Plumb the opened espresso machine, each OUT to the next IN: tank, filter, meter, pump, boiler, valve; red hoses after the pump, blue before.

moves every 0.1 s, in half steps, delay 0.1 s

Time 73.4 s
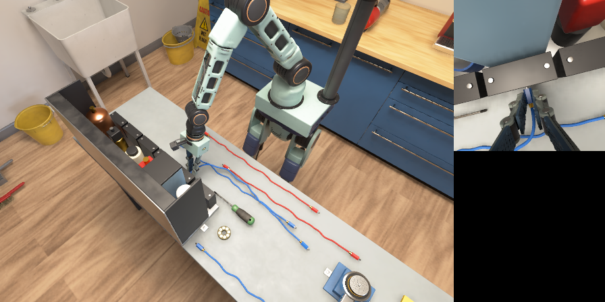C555 R459724384483597481426500567013e511583424

R463490465
hold
R469490473
R477492480495500509500
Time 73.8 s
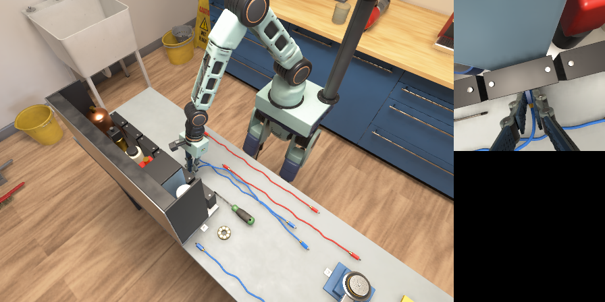C555 R459724383483597480426500567013e510584423

R488494489497500505500
R497496498499500502500
R504498505501498498500
R506498506
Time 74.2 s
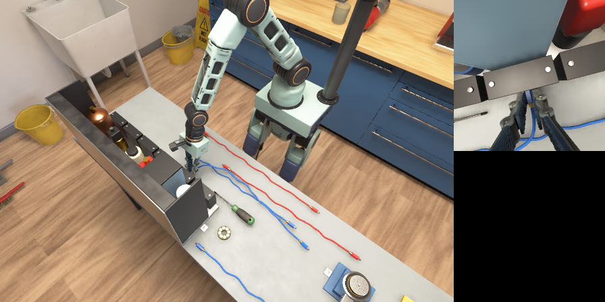C555 R459724383483597481426500567013e511583424

hold
hold
R503500502
R502500501501500498514
R500500500
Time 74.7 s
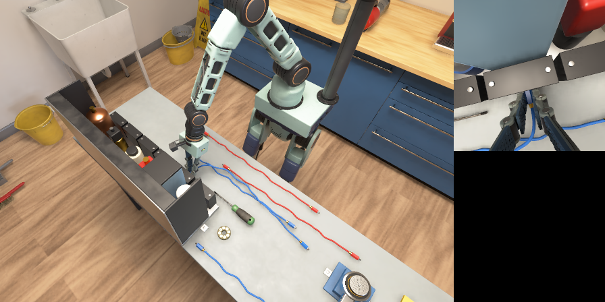C555 R459724383483597481426500567013e511583424

hold
hold
R502498501500500500504
R502492504
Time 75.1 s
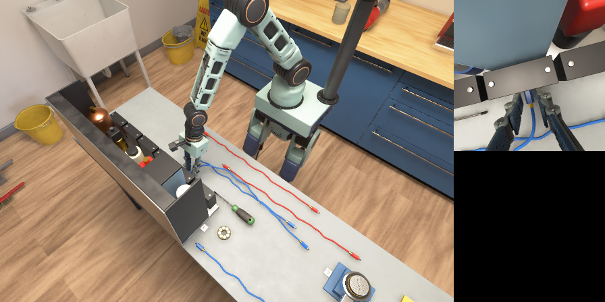C555 R459724383483597481426500567028e510584424

R507482508
R516466516500494500500
R525452521500488500500
R537450519500484500500
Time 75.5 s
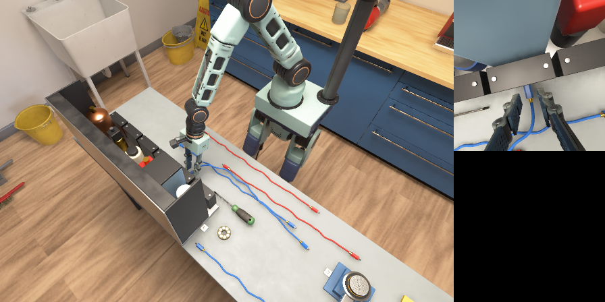C555 R460720385483597481424500566032e514581427

R551456508500476500500
R564474486500470500500
R569490464500470500500
R575504446500468500500
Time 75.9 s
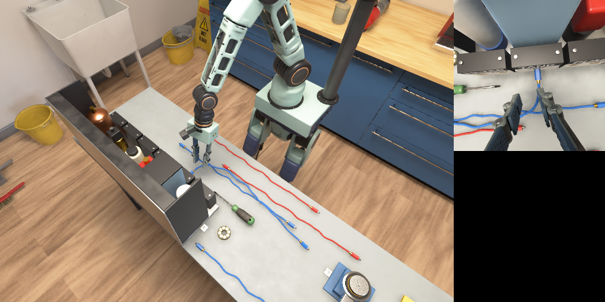C555 R471711386486597478415500552032e523574434

R581512436500468500500
R580516433501468498500
R578516432501468498500
R579516430498468499500
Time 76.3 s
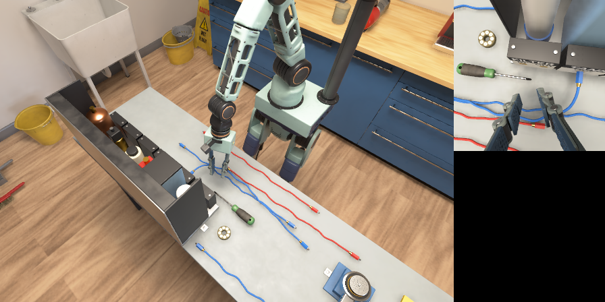C555 R488713373492597476405499530032e526574429

R580514433498468499500
R580514433498468499500
R579514430498468499500
R578514432498468499500
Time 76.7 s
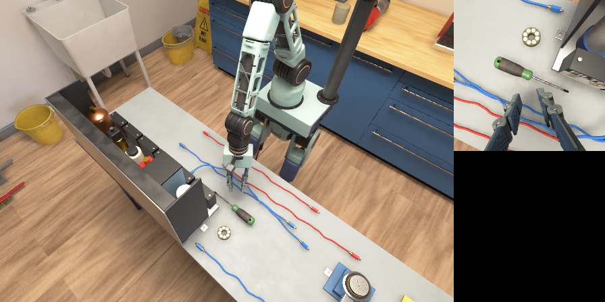C555 R506717358498597474400499506032e527576421

R583514432500466500500
R580514433500468500500
R581514431498468499500
R580512433498468499500
